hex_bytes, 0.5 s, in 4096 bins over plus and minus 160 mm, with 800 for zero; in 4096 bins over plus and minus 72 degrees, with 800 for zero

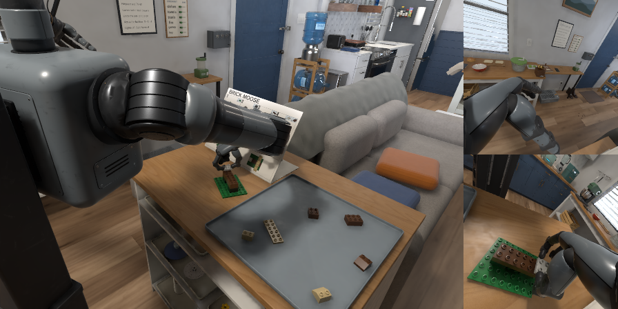R 2 562 902, 3 100 3, -99 4 -12, 14, tips 16 25 109, 26 66 109, 6 45 63, -13 42 57. L -488 150 989, 58 67 47, 66 -5 -75, 96, tips 17 13 122, 29 -106 123, 6 -107 125, -18 -107 121. Base. Camera 617, 2 48 88, 100 -4 0

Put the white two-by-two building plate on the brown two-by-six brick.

80680882C8137FE7F2FF7800800800800800800800800800800800800800800800800800800000800800800800800800800800800800800800800800800
